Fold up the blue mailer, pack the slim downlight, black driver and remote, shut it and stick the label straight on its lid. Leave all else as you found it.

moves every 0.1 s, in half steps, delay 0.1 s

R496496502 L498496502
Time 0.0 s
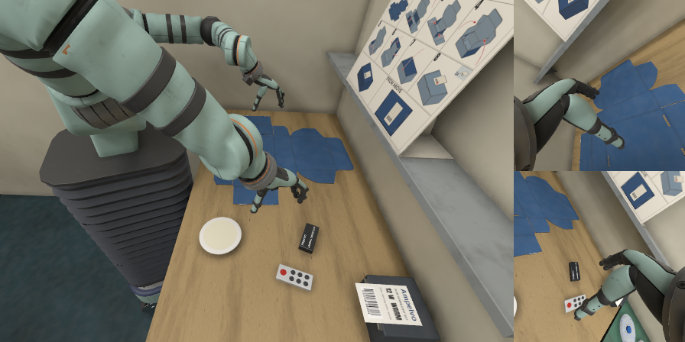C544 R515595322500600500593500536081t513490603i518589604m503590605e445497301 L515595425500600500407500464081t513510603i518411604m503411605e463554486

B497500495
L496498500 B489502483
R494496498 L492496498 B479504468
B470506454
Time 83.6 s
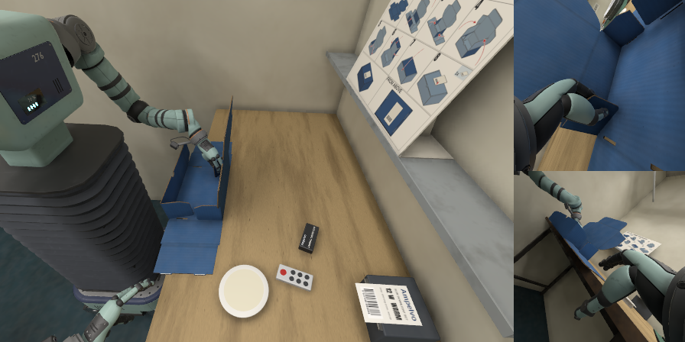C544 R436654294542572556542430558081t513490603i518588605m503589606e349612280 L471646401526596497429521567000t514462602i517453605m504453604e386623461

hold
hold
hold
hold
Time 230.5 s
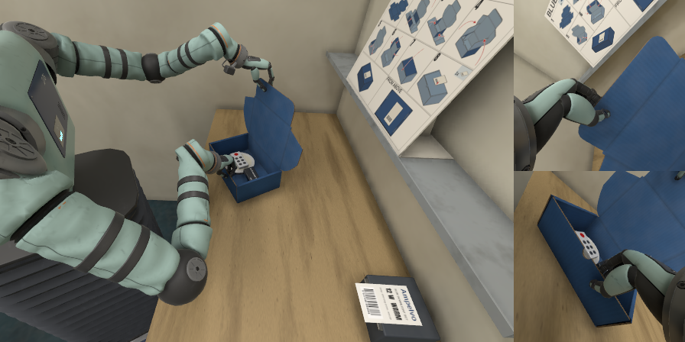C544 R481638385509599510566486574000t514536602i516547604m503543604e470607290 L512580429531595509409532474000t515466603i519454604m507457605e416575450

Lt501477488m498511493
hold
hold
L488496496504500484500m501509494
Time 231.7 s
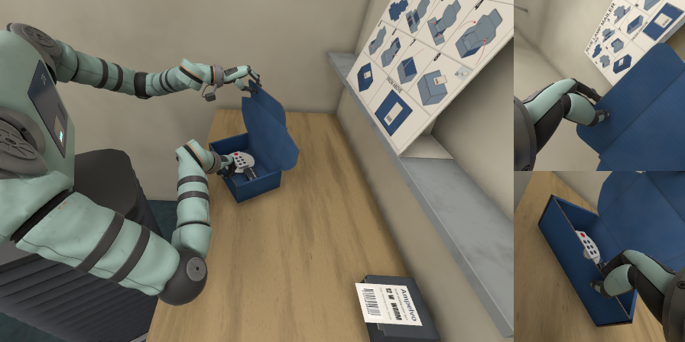C544 R481638385509599510566486574000t514537602i514547604m504543604e470607290 L504580425571568521435573481000t514466603i519453604m502458605e402592453

L480504490510500468500
L482506492508500472500
L484508492506500478500
L486508494506500480500
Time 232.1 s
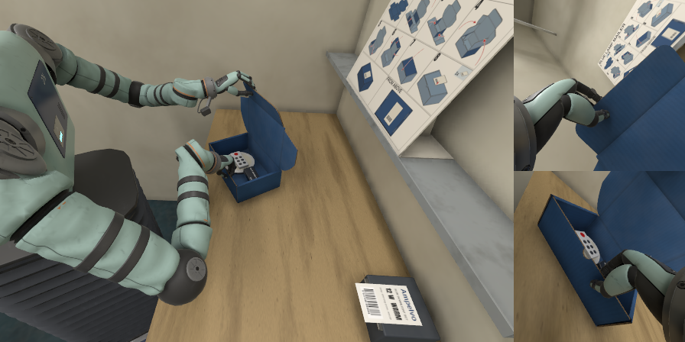C544 R481638385509599510566486574000t514536602i514547604m505543604e470607290 L500581423583551525451586485000t513466603i519453604m501457605e395599451

Rt498519491 L486510494506502480500
L484514494504502484500t502477489i497516492m503511494
L484516494502500488500
L486518494502500492500
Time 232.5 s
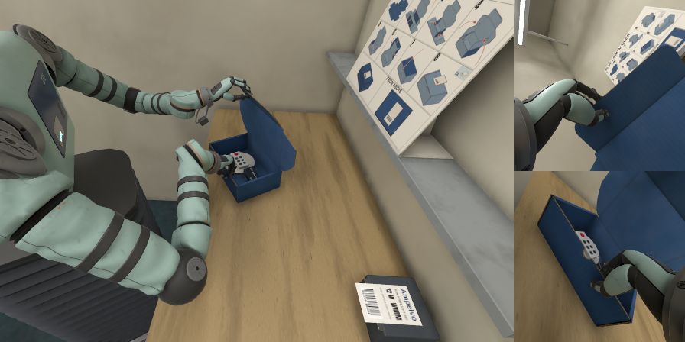C544 R481638385510599510566486574000t514536602i514547604m505543604e470607290 L497583421588540526462592489000t514465603i521454604m502457605e390604448

L488522492502500494500
L492526494502500494500t501479490i494517492m502512493e488510496
L496528496502502496500
L496528498502500496500
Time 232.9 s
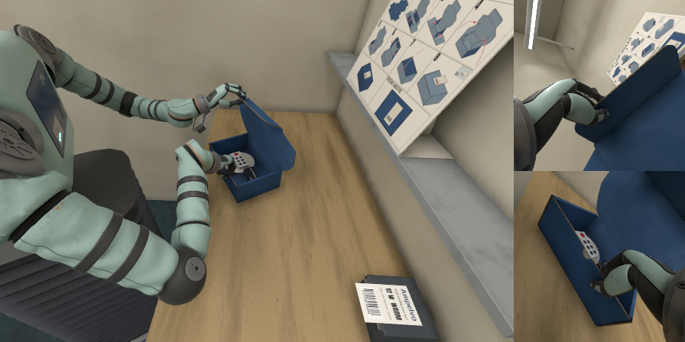C544 R481638385510599510566486574000t514536603i514547604m505543604e470607290 L494587420590534527467594490000t514465603i520455604m503456605e386607447

Rt497519490i502484493 L496528498500500496500t501484493i498512495m500510495
L496528498500500498500t500494498i500503499m500503499
L496524498t501499499i502498500m500499500
Ri498487494m499491495 L496520498498500502500t501500499i502497500m501499500
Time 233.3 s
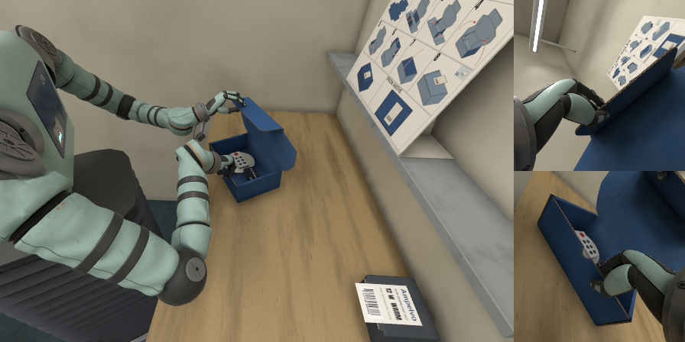C544 R482638385510599510566486574000t515536603i519547605m505543604e470607290 L493592419591531527470595492000t513467604i518455604m502455605e384610445

L496514498498500504500t501501499i501497500m500499499
L494510496498500506500t500502500i501498500m501500499
Ri500485493m499492496 L494510496498500508500t500503500i501498500m501500499
L496510496496500508500t500506501i500493500m501494499
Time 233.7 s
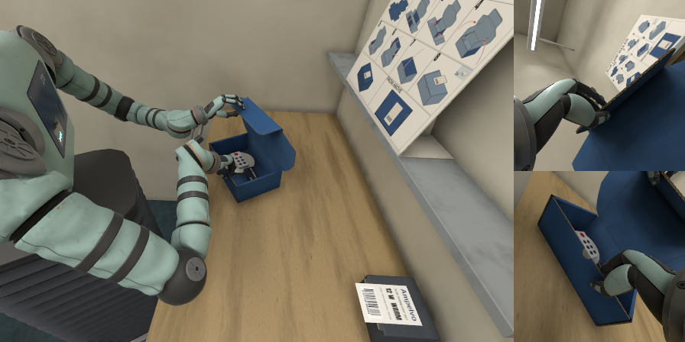C544 R481638385510599510566486574000t514536602i516547604m504543604e470607290 L492595418590534527467594491006t513468603i520451605m503450606e382611444

L496510496496500508500t500504501m501496499
Rm501494497 L494510496496500512500t500508501i498490500m501492498
L494510498496500514500t499505500i497493500m501497498
L494510498496500516500t499508500i498490500m501495498
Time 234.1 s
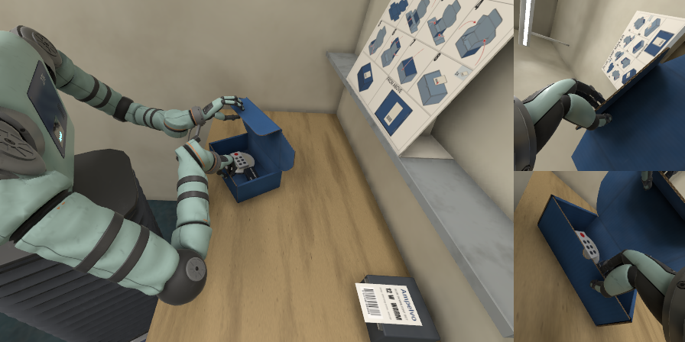C544 R481638385510599510566486574000t514536602i517547604m503543604e470607290 L490597417588541526461591489022t513475604i519441605m504440605e381611444

L492510498496500516500i497493500
L492510496494500516500t500507500i498492500m500497499
L494510496494500518500t500506500i498494500m500498499
L494512498494500520500t500505501i499495500e506492508
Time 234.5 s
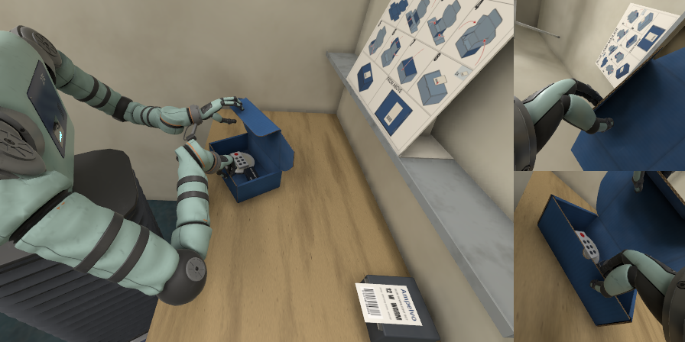C544 R481638385510599510566486574000t514536602i517547604m503543604e470607290 L488600417582551524451586485039t512482604i516430605m504431604e380611445

L494514498494500524500t500505500i499496500m500502500
L496514498492500528500i500498500
L498516500490500530500t500503500i502502500m500500501
L500516500490500530500i502505500m500500501
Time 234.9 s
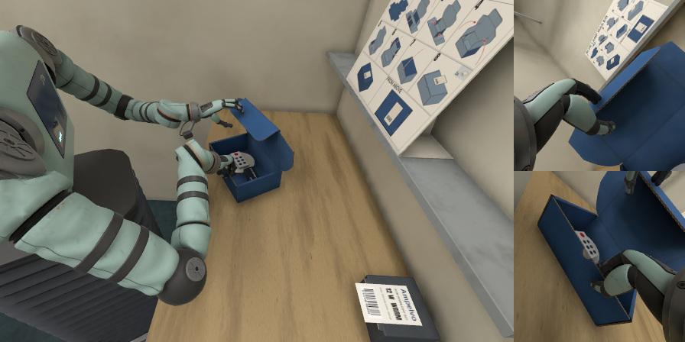C544 R481638385510599510566486574000t514536602i517547604m503543604e470607290 L487603416572566521437575481049t512487604i515426605m504427604e382610446

L502514500492500528500i502506500
L506512504494500524500t501496500i501502501e520486506
L508510504494502520500t501488498i500505500m500506500
L508508506496502514500t502481497i500509500m500509500
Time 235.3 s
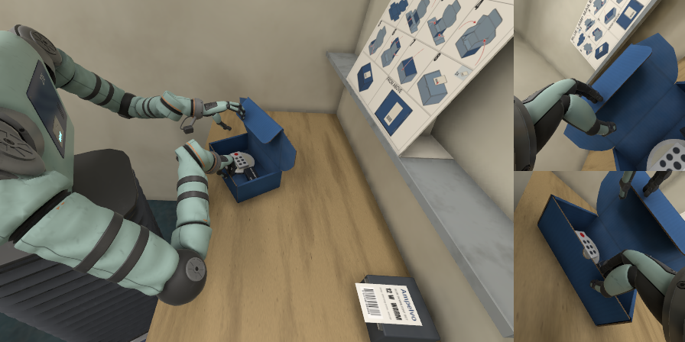C544 R481638385510599510566486574000t514536602i517547604m503543604e470607290 L487606416559579518425562478047t513487605i518431605m504424605e386608446

L508508506496500510500i500510499m500509500
L510508506t499510501i500497500
L510506506i500494500
L506504504500500502500t499515502m499502501
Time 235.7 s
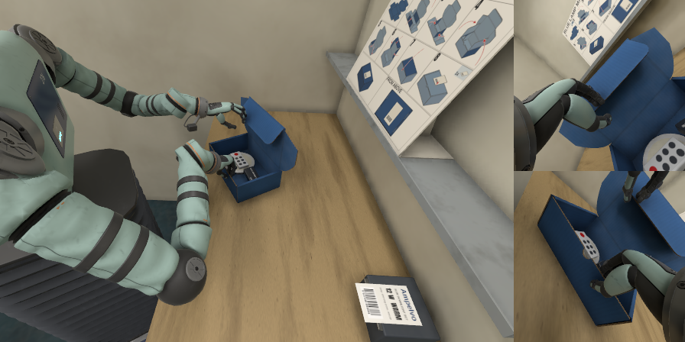C544 R481638385510599510566486574000t514536602i517547604m503543604e470607290 L489608417555582516421557477031t513478603i518437605m504433605e388607446

Rt496518490
Lm499500501
hold
Lm500499500
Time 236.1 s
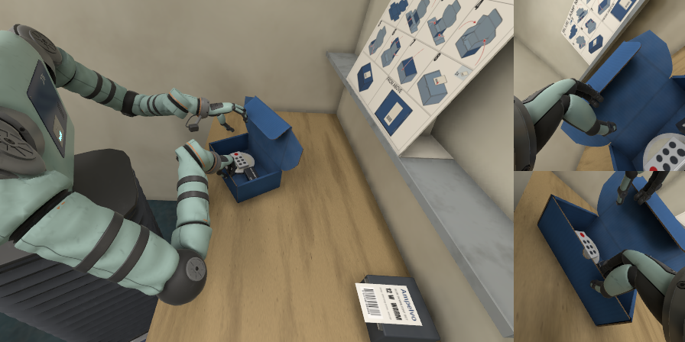C544 R481638385510599510566486574000t514536602i517547604m503543604e470607290 L490608418554583516421556477043t513489605i518433605m503434606e389607446

R498502500t497511495i500491496m500496498 L498496500
R498500500t499502500i500498500m500499500 L494488498498500502500m500499500
R498496500t500499500i500501500m500501500 L490482494498500504500
Rt500499500i500501500m500502500 L488480494500500504500m500499500
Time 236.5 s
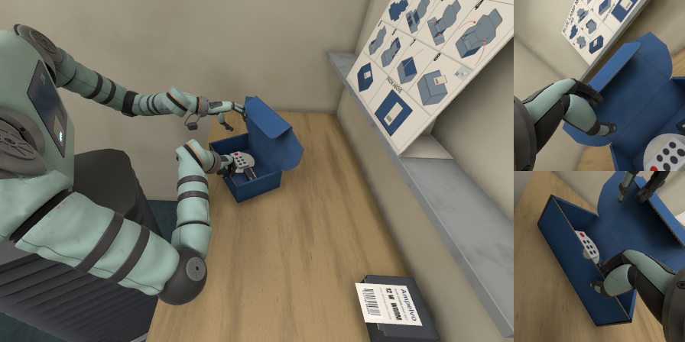C544 R481638385509599510566486574000t514535603i517548605m503544605e470607290 L489607417553583515420555477044t513489605i518433605m503433605e389607446

Rt500498499i500502499m500502499 L490478494500500504500
Ri500502500m500503500 L490478496
R498496498t499497500i500504500m500504500 L492476496t500501500i500499500m500499500
Ri500503500 L494476496
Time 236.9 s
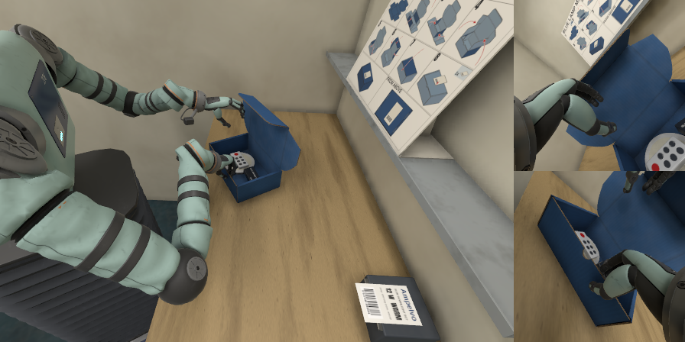C544 R481638385509599510566486574003t514533602i517551605m503547604e470607290 L487603417551585515419553477044t513489605i518433605m503432605e390607446

Rt499494501i500505500m500508500 L496476498t500502500i500498500m500499500
Rt499493502i500503501m500507501 L496476498t500501500
Rt500492502i500503501m500507501 L496476498t500501500m500499500e512492504
Rt500493501i500503500m500505500 L496476500498500502500t500501500
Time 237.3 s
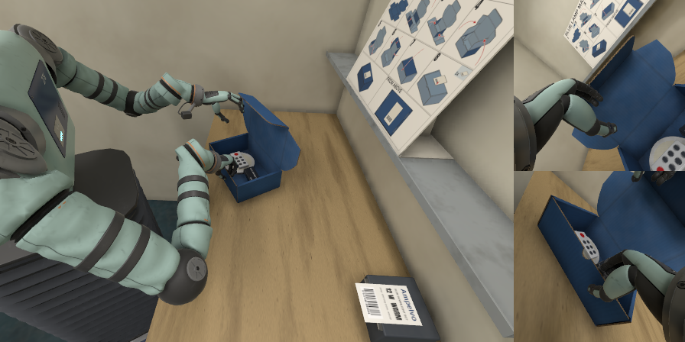C544 R481638385509599510566486574016t513527604i517556605m503554605e470607290 L486598416551585515419553477047t513490605i518431605m503431605e391606445

Rt500494500i500503500m500504500 L494474506498504508500t500502500i500498500m500498500
Rt500494500i500505500m500505500 L490474518498510516500
R498496500i500503500 L488474528498514524500t500503500i500497500m500497500
Rt500494500i500505500m500505500 L488472534498516528500
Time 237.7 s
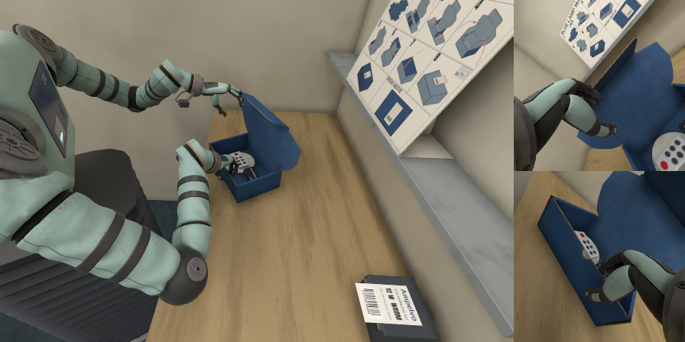C544 R481638385509599510566486574028t513519604i517560605m503560605e470607290 L485593419544589512413545480050t513492605i518429605m503430605e394603448

R500486496500498500500t500496500 L486474536496518530500t500503500i500497500m500496500
R502462488502492498500t500495500i500505500m500505500e522476484 L486474536496518532500i500498500m501496500
R508442480504484498500 L486474536496518532500t500503500i500498501m501495500
R516436474502480498500t500495500i500504500m500504500 L486474534496518530500
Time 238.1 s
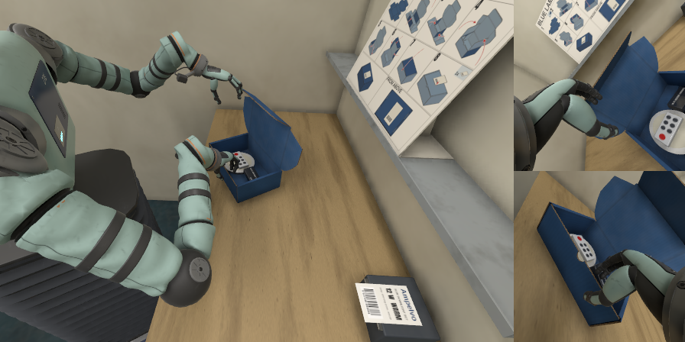C544 R482632384510599512562485577038t513514604i517565605m503565605e473604288 L482588427523597505403523492056t513495605i518426605m504426605e396592456

R524440466500478500500i500503500m500503500 L486474534496518530500t500503500i500498500m500496499
R538448456496472502500t500495500i500505500m500504500 L488476532498520528500
R548452450492468504500 L488482528502522520500m499500500
R550452450492466504500t500495500i500505500m500505500 L490492520506524506500i500499500
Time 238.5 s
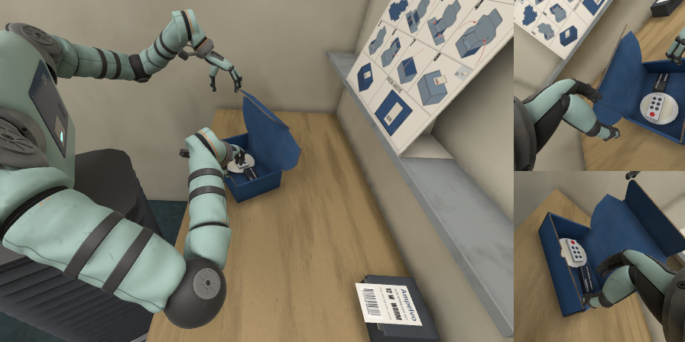C544 R489620375507599512546486588048t513509604i517569605m503569605e481592278 L478584435502600502400502507062t513497605i518424605m504422605e398580462

R546456454494466500500t500497500i500503500m500503500 L490500514510526494500
R536464468498470494500t500496500i500503500m500504500 L490504510512528486500
R526474480502472486500i500502500 L490506508512530484500
R518482488504472482500 L492508510514530484500
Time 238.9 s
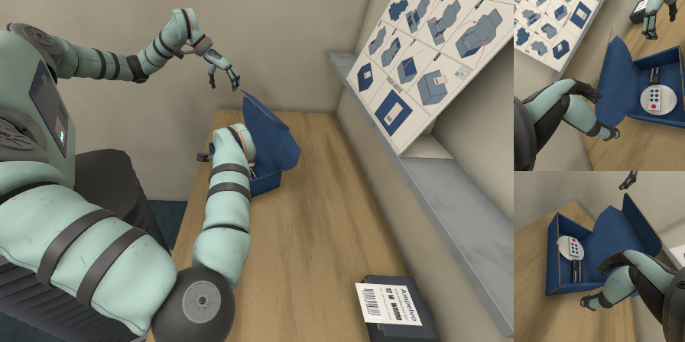C544 R498612367507599510523488597056t512505604i517573605m503574605e485576267 L477584438509599509404506528062t513498605i518423605m503423605e395581464

R516486492506472480500i500501500 L492508510514528484500
R516486494506474478500t500499500 L492508508514528484500
R514486494506474478500i500501500m500501500 L492508508512530484500t500501500i500499500
R512486494506472480500 L492508510512530484500
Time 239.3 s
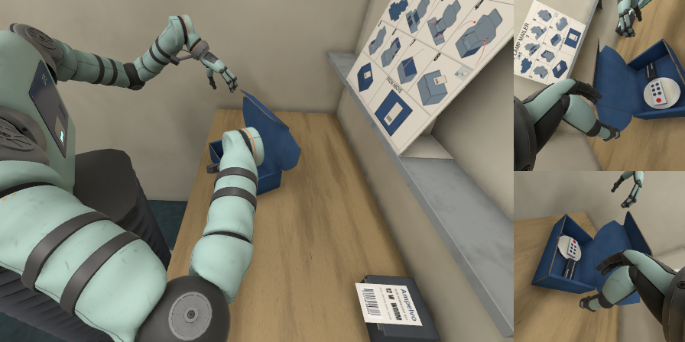C544 R503609366520596517499482598058t512504604i517575605m503575605e484573263 L476586440524596515415513550062t513498605i518423605m503423605e390588462

R514486494506472480500t500499500i500501500 L492508510514528484500e484528486
R514486492508474478500 L490508512514528484500e486528486
R514486492508474478500i500501500m500501500 L492508510514530484500m500499500
R516488494506472478500 L492510510514530484500
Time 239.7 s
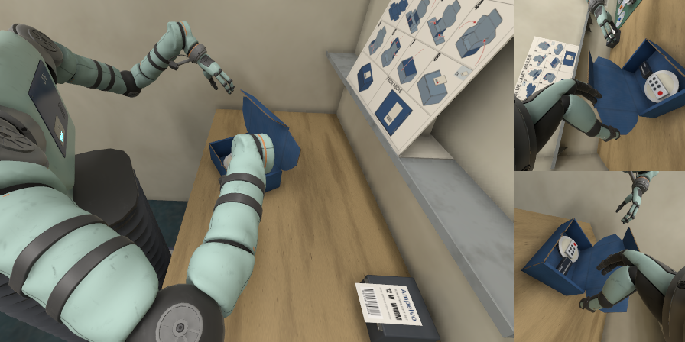C544 R506606364531591528475479595060t512503604i517575605m503575605e483571260 L475588443540590517430517570064t513499605i518423606m503423605e385594460

R516488494506472478500t500499500i500501500 L492508512514530484500
R514488492506474478500 L492508512514530484500
R514486492506474478500t500499500i500501500m500501500 L492508510512528484500
R514486494506472478500 L492508510512528484500
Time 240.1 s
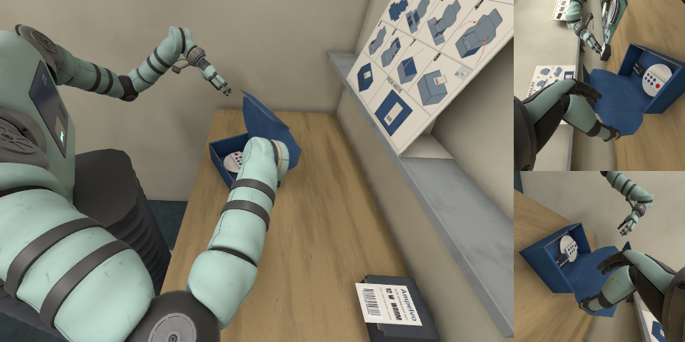C544 R511604363539583540453481586061t512502604i517576605m503576605e482571259 L474591445555582515451517586064t513499605i518423606m503422605e382598459

R514486494506472478500t500499500i500501500 L492508512514530484500
R516486494506472478500 L492508512514530484500e500510490
R516488494508474478500t500499500m500501500 L492508512514528484500t500501500i500499500e502510490
R516488492508474478500 L492510512514528484500e502506494
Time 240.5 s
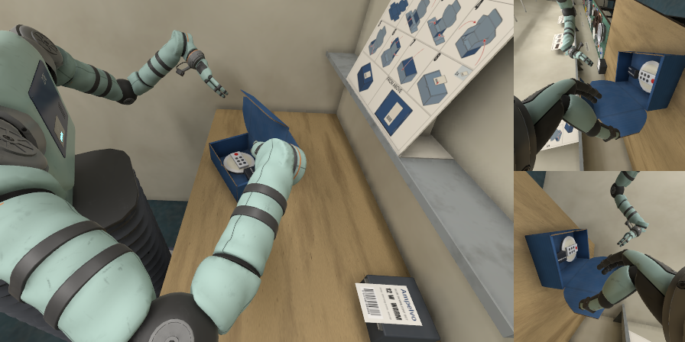C544 R515601362542574552433487573063t512502604i518577605m503577605e481574259 L473593448567573509474512596064t513499605i518423606m503422605e380600457

R516488492506472478500t500499500i500501500 L494510512514530484500
R516486492506472478500 L494508512514530484500
R516486494506474480500t500499500m500501500 L492506512512528486500m500499500
R516488494506476480500 L492506510512526486500
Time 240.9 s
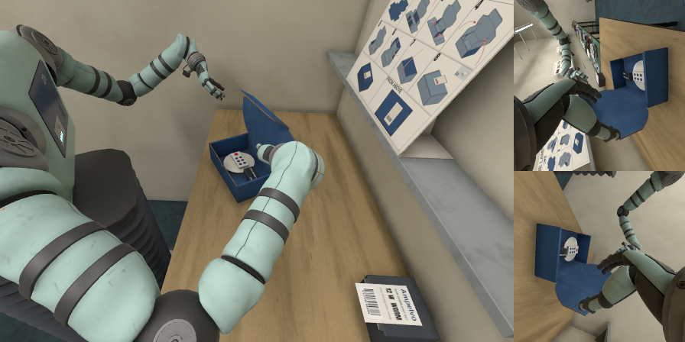C544 R519598361541564565417496556065t512501604i518578605m503578605e481577261 L473595450577564499498504600065t512500605i518422606m503422605e380601456

R512490496504480482500 L494506510510522488500
R506492498502490490500 L496502506506514494500
R502494498500496496500 L498500502504506498500
hold
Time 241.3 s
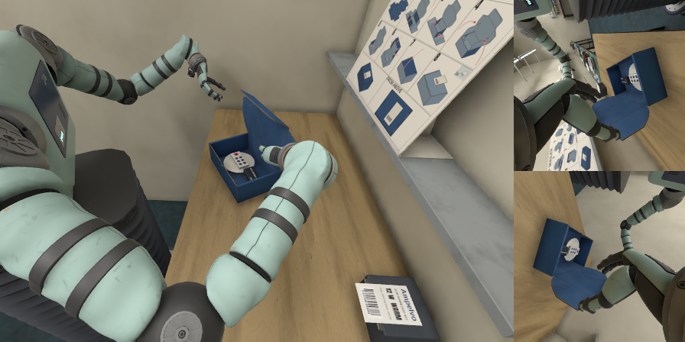C544 R521597361538558572411503545065t512500604i518578605m503578605e482579264 L472596452581558492512497599066t512500605i518422606m503421605e381600457

hold
hold
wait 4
R524500518496500508500 L528500512494500508500
R548504536492502516500 L558504524492500514500
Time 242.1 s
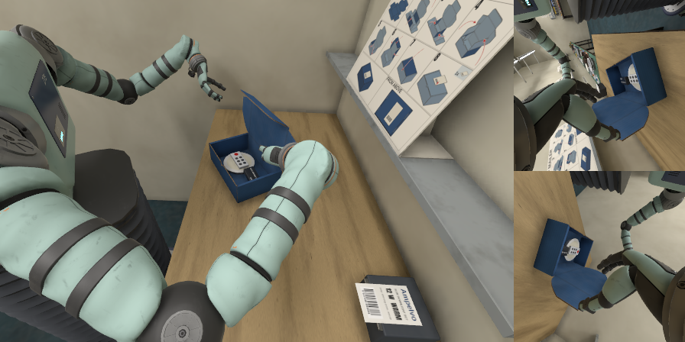C544 R521597361538558572411503545065t512500604i518578605m503578605e482578264 L472596452581558492512497599066t512500605i518422606m503421605e381600457

R546506542492502512500 L562506520494500512500
R532506538496502508500 L552506510496500508500
R518504532 L538506498498500504500
R508506530 L528504490
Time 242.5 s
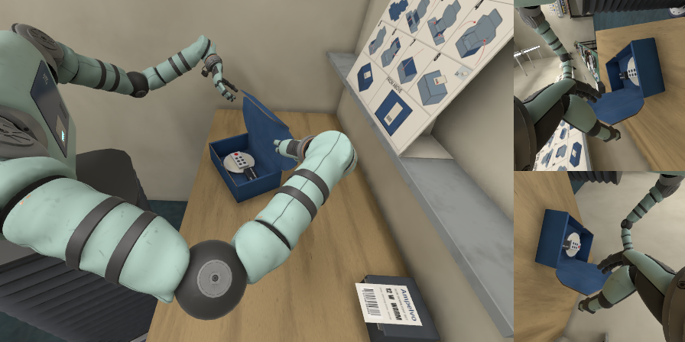C544 R531599369532565569411496545065t512500604i518578605m503578605e488577278 L485599456575565488513504599066t512500605i518422606m503421605e394592457

R506506530500500498500 L528504490
R508508530 L530508490
R502514528 L524514488
R492518524 L516518480
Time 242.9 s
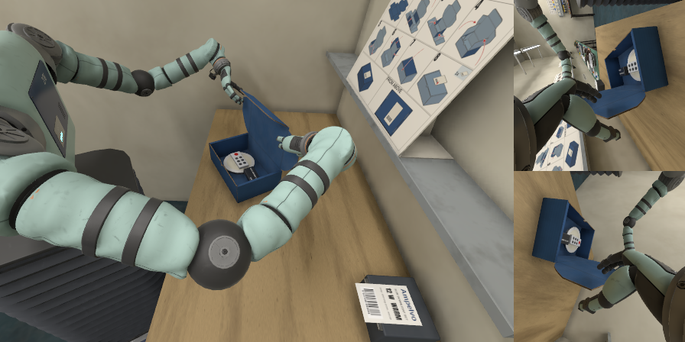C544 R533601376532565569411496545065t512500604i518578605m503578605e490578287 L492601454575565488513504599066t512500605i518422606m503421605e401590454

R486518522 L510518478
R484516520500504498500 L506516476500496500500
R480512516500514498500 L500514476502486498500
R476508510500522498500 L496508474502478498500e480542478
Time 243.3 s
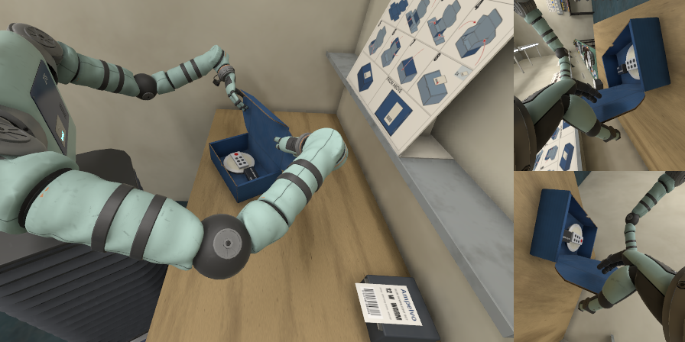C544 R531606381534565568412497546065t512500604i518578605m503578605e489581290 L495606450575566489511504599066t512500605i518422606m503421605e402593451

R472504506500528498500e492506464 L490502472502472498500
R470502504500534496500e492500462 L488502472502466498500
R470502506502536496500 L490502470502466498500
R468504510502534498500t500504501 L492504466502466496500t500493501
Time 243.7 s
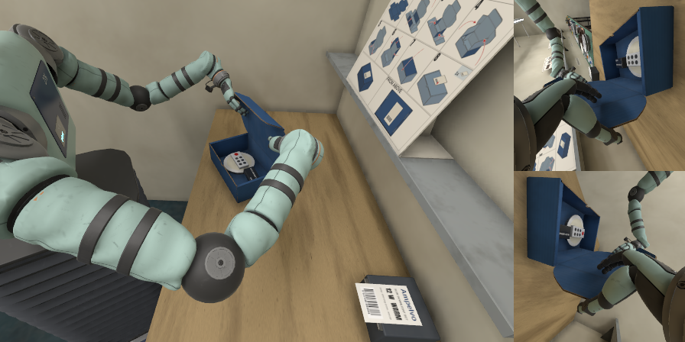C544 R527608383549565558424499565069t513496604i518578605m503578605e487582281 L494608445576565507490502599072t513505604i518422606m503421605e395603447

R466508514500534498500t499506501 L494508462502464496500t499491501
R468508516500534498500i500499500m500499500 L496510464502466498500t499494501
R470506516502528498500t500510501i500497500m500498500 L498508468502472498500t500493501i500502500m500502500
R474506516502522498500t501514501i500493500m501496500 L498506472500476498500t501489501i500506500m500504500
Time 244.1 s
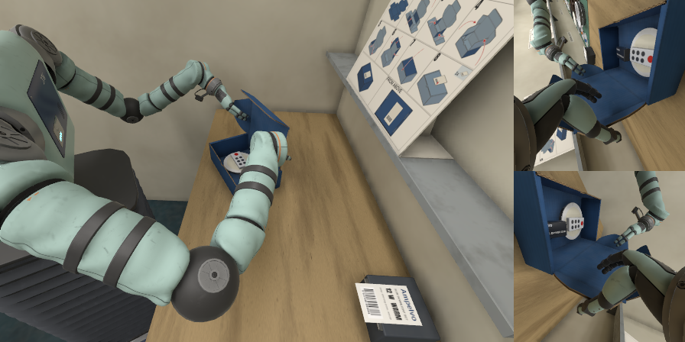C544 R521609384564563544444500583069t512496604i518578605m503578605e486583278 L492609439573563528464500593069t512502604i518422606m503421605e389611440

R480502512500514498500t502521501i500489501m501494500 L496502478500486500500t501481501i500511501m500506500
R486500508t501519500i500490500m500494500 L498502484t501482501i500510501m500505500
R490500508t501515500i500493500m500496500 L500502488t501482500i500510500m500505500
R490500508t500495499i500502499 L498500488t501492500i500503500m500502500
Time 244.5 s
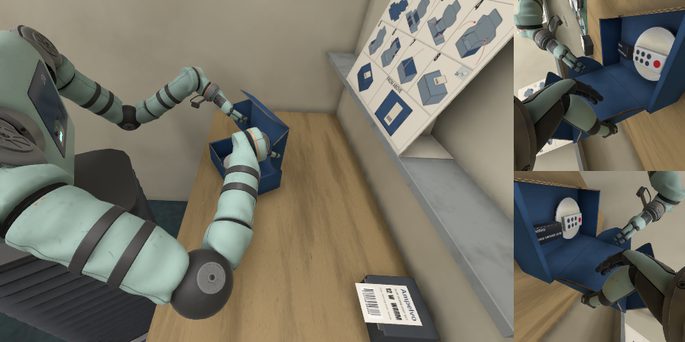C544 R516610386569562537453500588045t513513605i517568606m504573605e483588280 L491610434569562536454500589047t513489605i518431606m503427605e388615434

R488498508t500493499m500498500 L498498486t500506499i500497499m500502500
R488498506t500496499i500501500m500496500 L498498486t500506499i500498499m500504500
R490498504 L498498490t500505498i500499499
R490498502t500501500i500497500m500498500 L498498492t500501499i500503500m500502500e504506488
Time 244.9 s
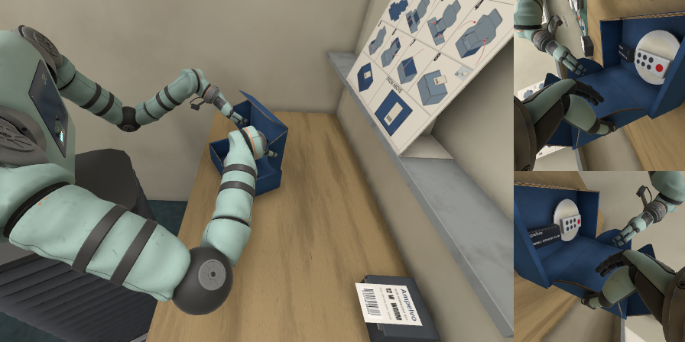C544 R515611388569562537453500588048t513508604i518569605m504569605e483590281 L491611432569562536454500589046t512490605i518433606m503430605e388615433

Rt500503500i500499500 L496498496t500498500i500501500e502504490
R498496498t500509500i500496500m500499500 L494496500t501491500i500504500m500502500e500500498
R500496496t501518498i500491499m500496499 L494496502t501482499i500509499m500505499e498500502
R500498496t501519498i500490499m500495499 L496498504t501480498i500510499
